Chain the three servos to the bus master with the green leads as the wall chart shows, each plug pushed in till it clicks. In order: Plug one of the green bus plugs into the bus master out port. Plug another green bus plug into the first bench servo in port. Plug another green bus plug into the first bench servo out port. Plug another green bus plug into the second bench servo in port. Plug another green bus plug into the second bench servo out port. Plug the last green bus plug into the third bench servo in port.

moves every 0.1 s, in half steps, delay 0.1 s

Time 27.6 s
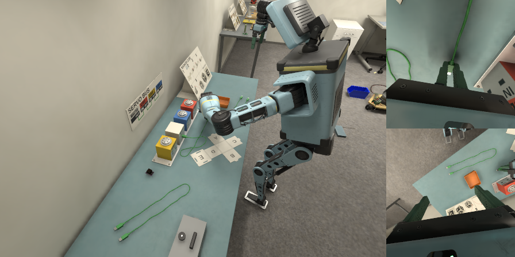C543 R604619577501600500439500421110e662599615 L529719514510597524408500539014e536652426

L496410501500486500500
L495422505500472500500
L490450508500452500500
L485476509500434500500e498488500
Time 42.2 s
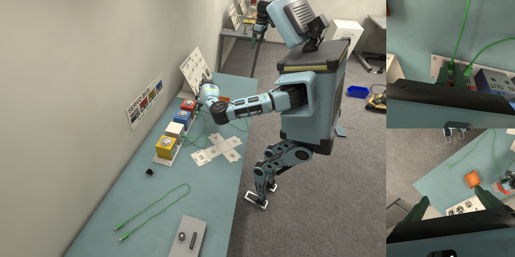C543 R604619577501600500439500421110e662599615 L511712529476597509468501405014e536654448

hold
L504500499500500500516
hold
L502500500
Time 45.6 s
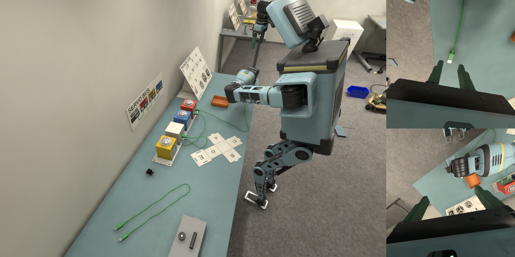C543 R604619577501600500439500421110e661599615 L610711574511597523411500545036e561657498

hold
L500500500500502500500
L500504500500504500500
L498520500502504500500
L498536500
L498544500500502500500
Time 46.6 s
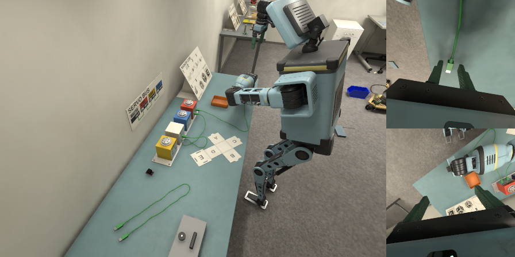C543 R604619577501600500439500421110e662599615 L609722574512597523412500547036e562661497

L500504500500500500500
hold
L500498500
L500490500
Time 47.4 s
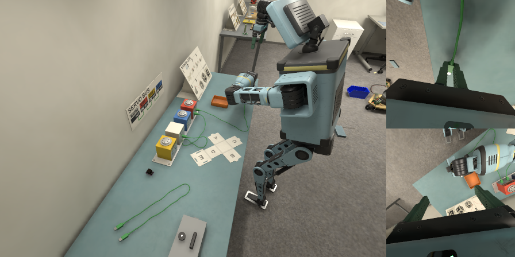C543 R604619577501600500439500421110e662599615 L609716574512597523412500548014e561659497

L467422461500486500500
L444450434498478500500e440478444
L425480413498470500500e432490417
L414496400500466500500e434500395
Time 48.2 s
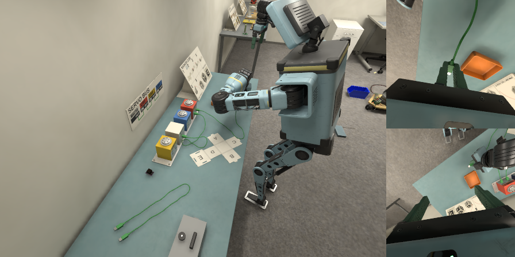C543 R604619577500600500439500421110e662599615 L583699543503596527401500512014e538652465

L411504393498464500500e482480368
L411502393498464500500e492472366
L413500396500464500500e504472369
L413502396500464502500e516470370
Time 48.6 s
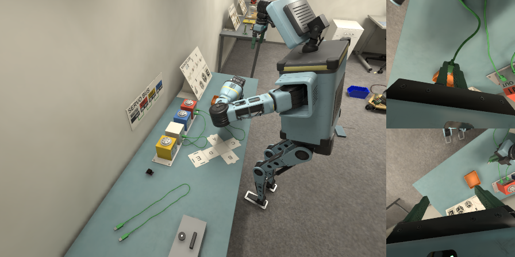C543 R604619577500600500439500421110e662599615 L563699520496597526401501484014e534649435

L413502396498464501500e524464378
L411498395500464500500
L413502394500464500500
L411500393500464500500
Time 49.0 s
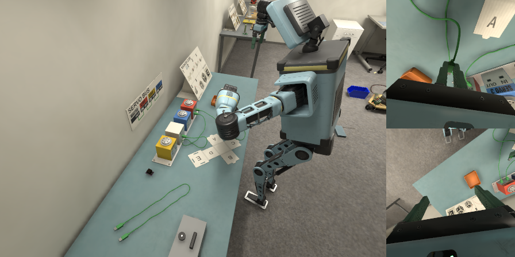C543 R604619577501600500439500421110e662599615 L542699493488596524411501454014e543639401

L411500393498464500500
L413500394498464501500
L413500394500464502500
L413500394500464500500
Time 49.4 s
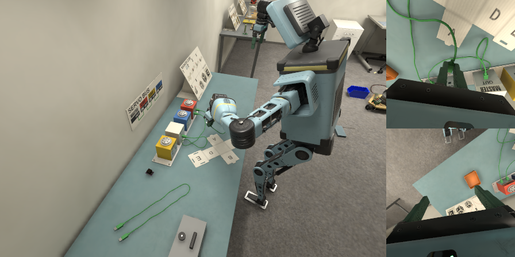C543 R604619577501600500439500421110e662599615 L525700473483597519425500434014e551632388

L413498394500464500500
L413500394500464500500
L413502394500466500500
L418506401498468501500
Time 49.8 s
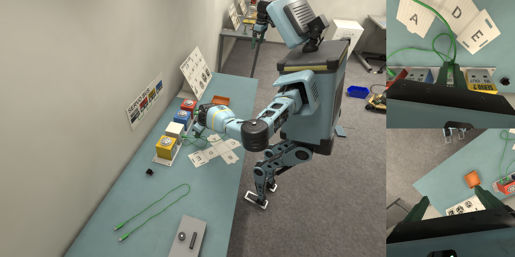C543 R604619577501600500439500421110e662599615 L505700449479597514446501416014e558625380

L423516413500470502500
L437540441500478500500
L454560468500486500500
L474552489
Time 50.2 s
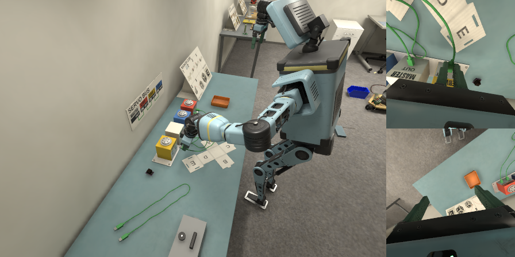C543 R604619577500600500439500421110e662599615 L489704430477597510466501406014e558625380

L488532499
L498514501498500501500
hold
hold
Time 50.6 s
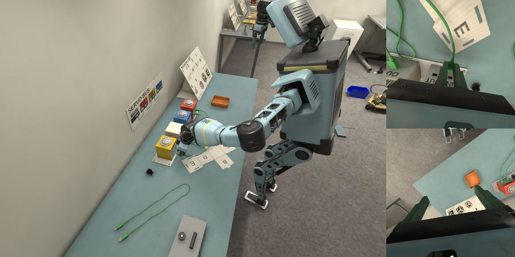C543 R604619577501600500439500421110e662599615 L485712429476597508468500405014e556629382

hold
L500500502
hold
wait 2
L493500496502500500500
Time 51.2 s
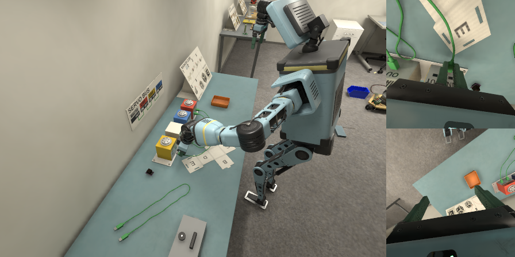C543 R604619577501600500439500421110e662599615 L485712429476597508468500405014e555629383

L485500494
L483500494
L484500496500500498500
L486500499
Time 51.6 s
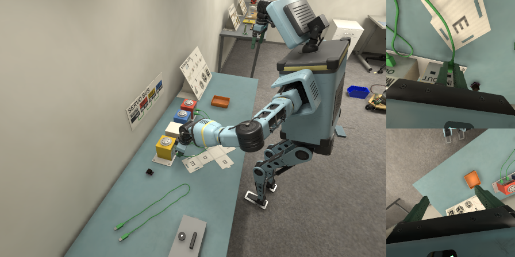C543 R604619577501600500439500421110e662599615 L482712428476597509468501405014e555630383

L487500503
L486500505
L487500503
L486500505
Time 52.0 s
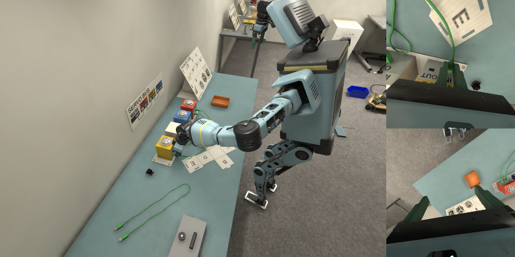C543 R605619577501600500439500421110e662599615 L479712428477597509468501405014e553631385

L484500506
L483500508
L482500508e491500510
L480502507
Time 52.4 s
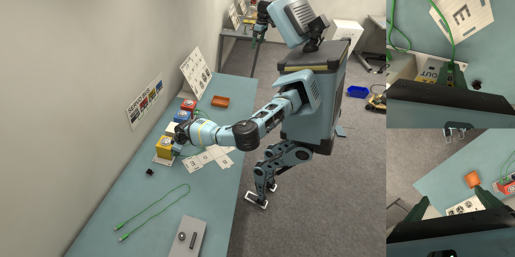C543 R605619576500600500439500421110e662599615 L478712429478597508469501405014e552633387

L482502508
hold
hold
L491500504
L497500503
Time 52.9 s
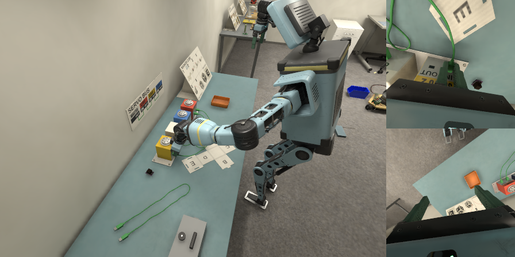C543 R605619576500600500439500421110e662599615 L477712429478597508468501405014e551632388

L500500502
L504500501
hold
hold
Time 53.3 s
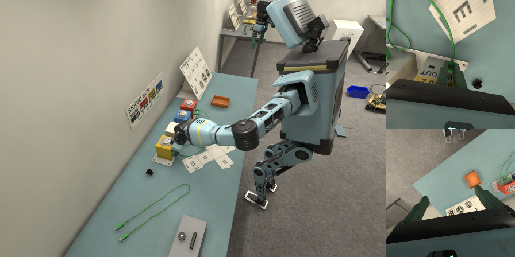C543 R604619577501600500439501421110e662599615 L477712429476597509468501405014e552632387

L504500501500502500516
hold
hold
hold
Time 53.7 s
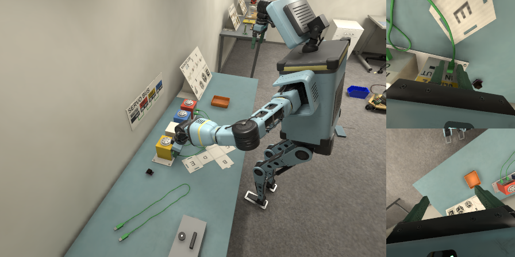C543 R604619577501600500439500421110e662599615 L477712429476597509468501405030e552632386

L500500500500500500506
L502490499
L507476496
L510460492500496500500
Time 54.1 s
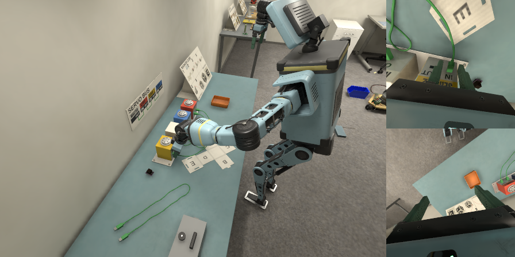C543 R604619577501600500439500421110e662599615 L478710428476597509468501405036e553630385

L510454484500490500500
L500470461500472500500
L487488439500454500500
L477498418500438500500
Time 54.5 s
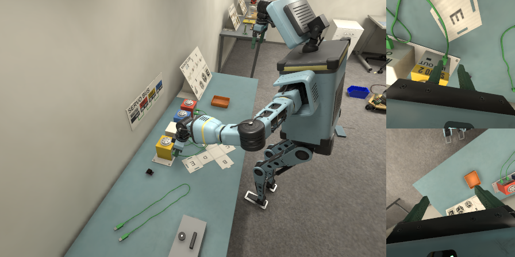C543 R605619577501600500439500421110e662599615 L479703422475597505483501401036e556628382

L475496403500426500500
L476480399500422500500
L476458405500428500500
L481436427500444500500
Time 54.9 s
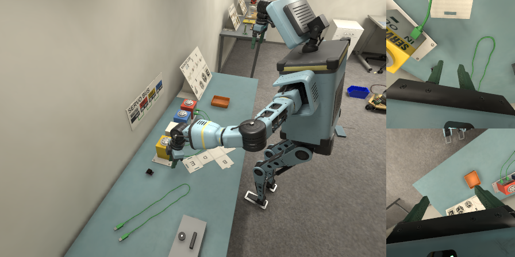C543 R604619577501600500439500421110e662599615 L473700401476597491538501407036e557627381

L489428452498460500500
L494442476498478500500
L498468491
L499488498
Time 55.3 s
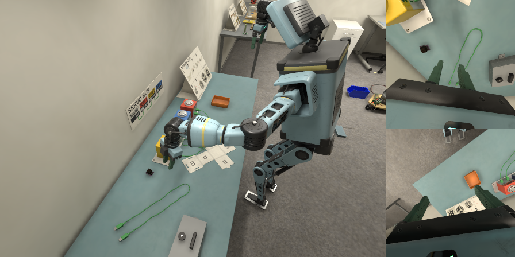C543 R604619577501600500439500421110e662599615 L471687392479597485560501420036e556625381

hold
L500500502
hold
hold
hold
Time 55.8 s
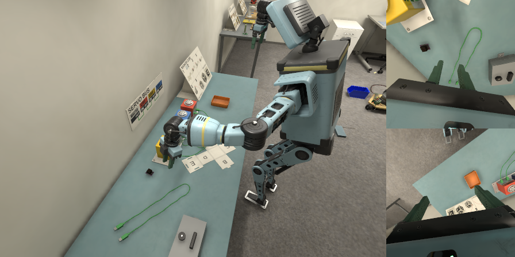C543 R604619577501600500439500421110e662599615 L471686392479597485560500420036e556625381

B500501500
B501504500
B501508500
B501512500
B501516500
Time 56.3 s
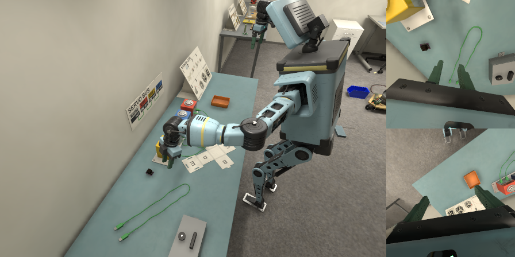C543 R603619576500600500439500421110e660599614 L470686391479597485560500420036e555625380

B501520500
B501524500
B502527500
B502529499
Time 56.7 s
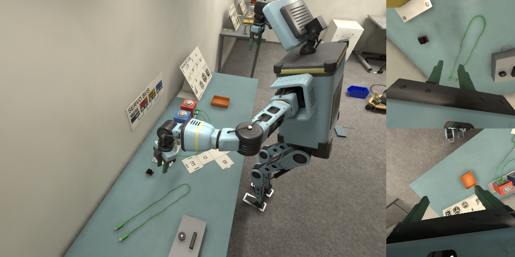C543 R597619568500600500439500421110e653599605 L463686383479597485560500420036e547625371

B502531499
B502533500
B503535500
B503536500
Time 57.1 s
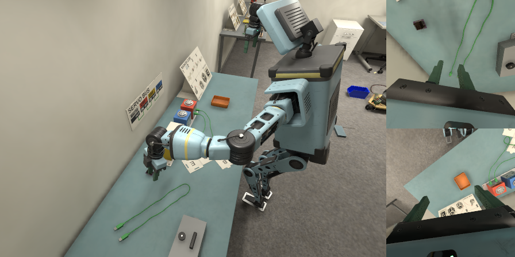C543 R587619557501600500439500421110e643599594 L453686373479597485560500420036e537625361

B503537500
B502537500
B502537500
B503536500
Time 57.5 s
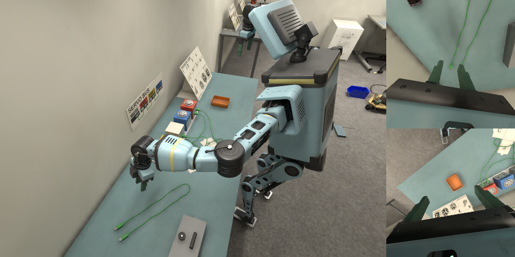C543 R577619547501600500439500421110e635599585 L443686362479597485560500420036e529625351

B503535499
B502533499
B502531500
B502529500
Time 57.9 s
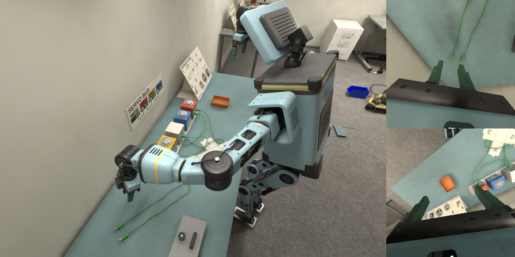C543 R567619535501600500438501421110e624599573 L432686351480597485559500420036e518625340

B502526500
B501523500
B501519500
B501515500
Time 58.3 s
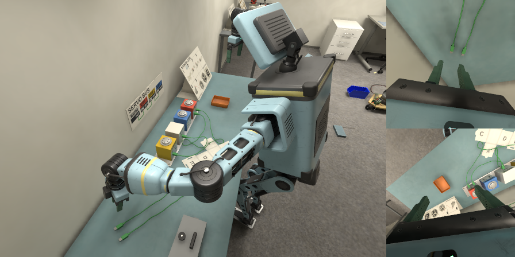C543 R559619526501600500438501421110e616599565 L424686342480597485559500420036e510625331

B501511500
B501507500
B500503500
hold
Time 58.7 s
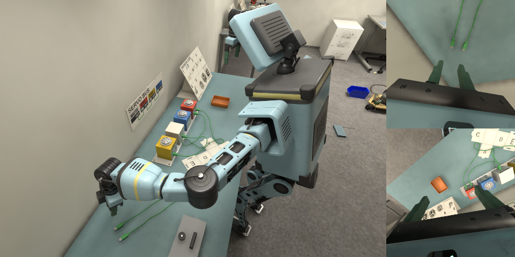C543 R555619522501600500438501421110e613599561 L421686338479597485559500420036e507625327

hold
hold
hold
L498510500
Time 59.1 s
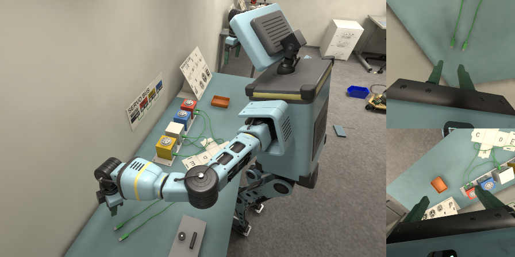C543 R556619522501600500438500421110e613599561 L421686338479597485559500420036e507625327

L499522498
L499550498
L497578497
L495590497
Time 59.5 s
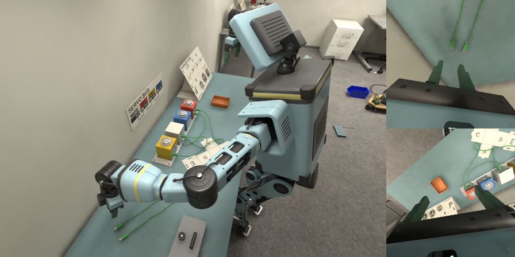C543 R556619522501600500438500421110e613599561 L421692338480597485559500420036e506626328

L497586497500498500500
L499558498
L500530500
L500510500
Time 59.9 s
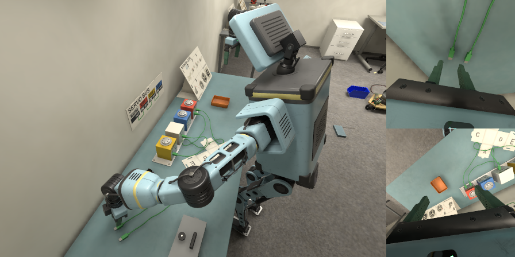C543 R555619522501600500438500421110e613599561 L420709337480597485560500420036e503632331

hold
L500500500
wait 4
L502502500
L504508501
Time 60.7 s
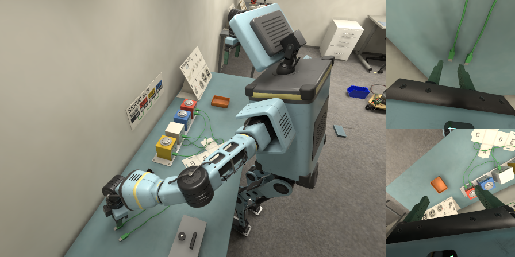C543 R555619522501600500438500421110e613599561 L420710337480597485560500420036e503632332

L506524501498500501500
L505538503
L501546502
L500546500
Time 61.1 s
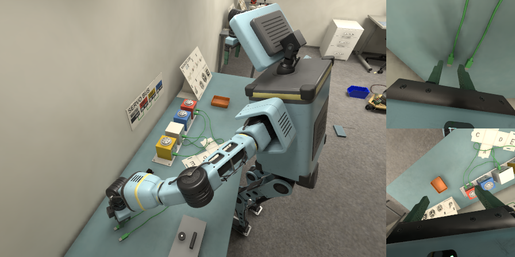C543 R555619522501600500438500421110e613599561 L421717338479597484560500420036e503633332

L500534500
L500518498500500500464
hold
hold
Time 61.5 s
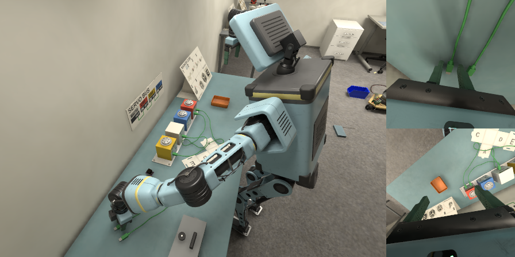C543 R555619522501600500438500421110e613599561 L421723338479597484560500420026e501637334

L500500500
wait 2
L500498500
L500490500
L500476502
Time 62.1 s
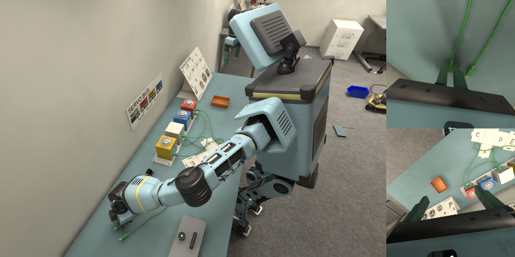C543 R555619522501600500438500421110e613599561 L421722338479597484560500420014e502636334

L500448502
L503420505500502500500
L516410517500506500500
L530418534500510498500
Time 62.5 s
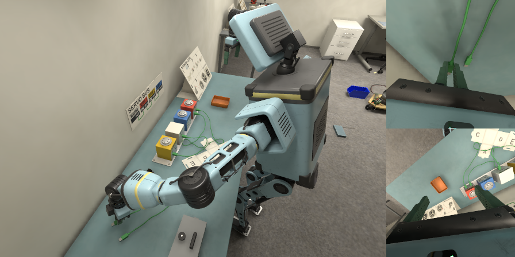C543 R555619522501600500438501421110e613599561 L422709339479596484559500419014e504632331

L551448558500518498500
L571476580500524500500
L584494593500528500500
L589500599500530498500
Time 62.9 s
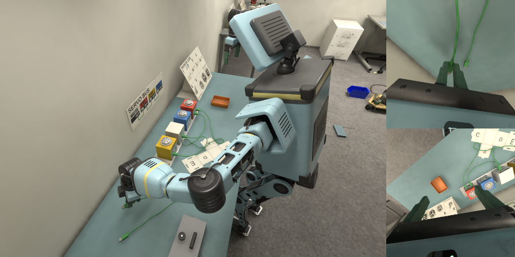C543 R555619522501600500438501421110e613599561 L435699353476596487547500412014e511623324

L588502601500530498500e511498490
L584502602500530498500
L581502605500530498500
L580504607500530498500
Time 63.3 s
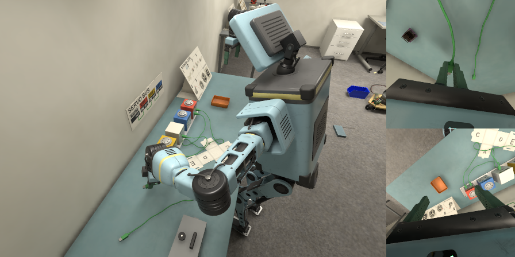C543 R555619522501600500438501421110e613599561 L454699375475596493525499403014e514621321

L578502608500530498500
L575502610500530498500
L571502613502530500500
L569504612500530500500
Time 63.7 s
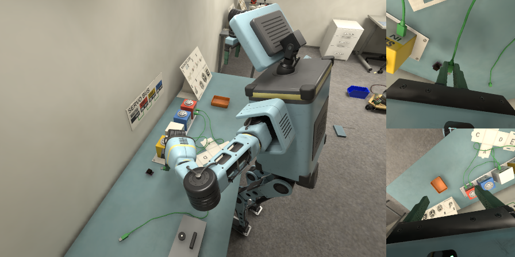C543 R555619522501600500438501421110e613599561 L473699402474596500499500400014e505629329

L566502614500530498500
L564502615500528498500e446554585
L558508607500526500500e452550593
L546518596500524500500e463548590
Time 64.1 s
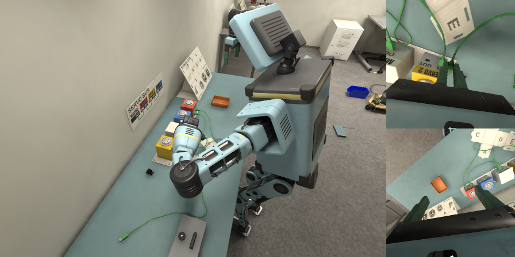C543 R555619522501600500438501421110e613599561 L486700424475597505480499402014e496639342

L526542570500518498500
L507558545502510500500
L497550520502504500500
L495532505
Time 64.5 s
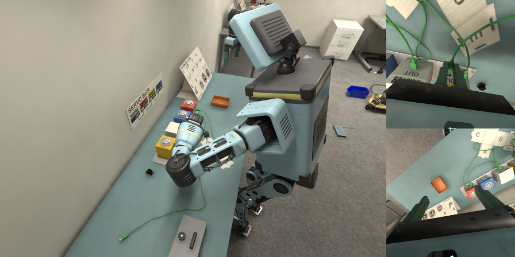C543 R555619522501600500438501421110e613599561 L490709438476597508469500405014e491649358

L496514499
hold
hold
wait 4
L492498500
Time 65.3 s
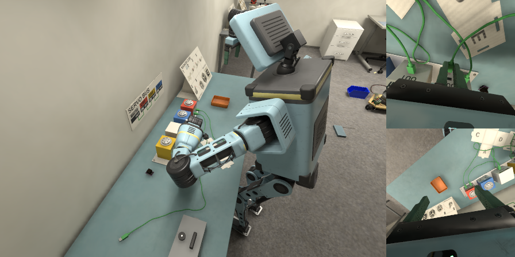C543 R555619522501600500438500421110e613599561 L490712438476597508469500405014e491650358

L484498498500502502500
L481498495
L483498496
L484498500
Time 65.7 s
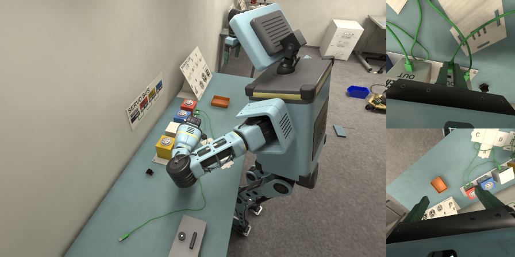C543 R555619522501600500438500421110e613599561 L487712438475596508468499405014e491650357

L485498502
L488500505
L488500505
L486500505
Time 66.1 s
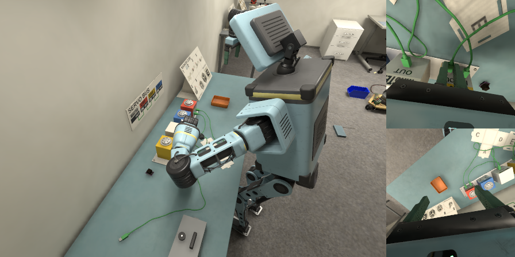C543 R555619522501600500438500421110e613599561 L483712438475597508468499405014e491649357

L484500506
L484500506
L482500508
L480500507
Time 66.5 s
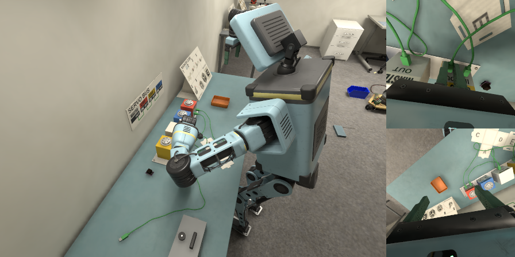C543 R556619522500600500438500421110e613599560 L482712438476597507468499405014e491649358

L480500507
L480500507
hold
L484500506
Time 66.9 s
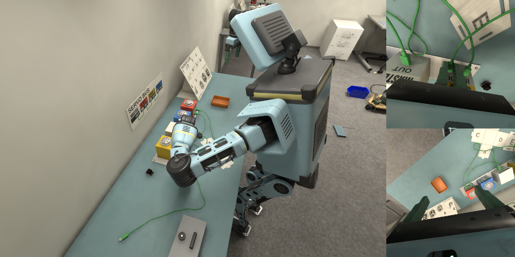C543 R556619522500600500438500421110e613599561 L482711439477597507468499405014e490649358

L495500503
L500500500
L504500499
hold
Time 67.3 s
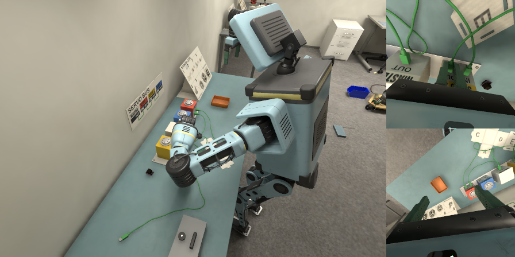C543 R555619522501600500438500421110e613599561 L481712439475597508468499405014e491649358

hold
hold
L504498499500502500516
hold
hold
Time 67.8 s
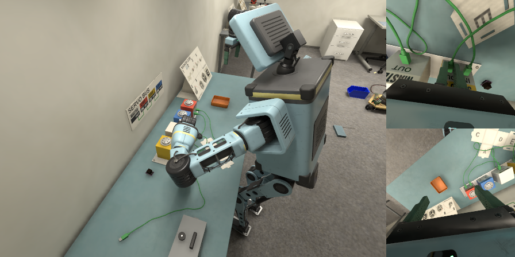C543 R555619522501600500438500421110e613599561 L481712439474596508467499405018e491649358

hold
L502496500500500500506
L504486499
L508472494500498498500
